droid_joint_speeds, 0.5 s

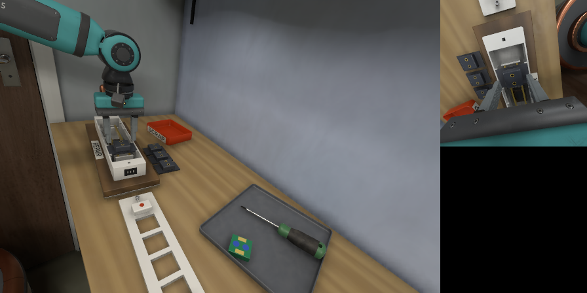R joints -14 -5 111 0 74 -88, 576 127 105, 0 0 -100, -98 -20 0, 53. Camera 584 -435 389, 43 78 -45, 90 -39 19

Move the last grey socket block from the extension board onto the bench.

[0.00, 0.01, 0.04, 0.00, -0.05, 0.00, 0.52]
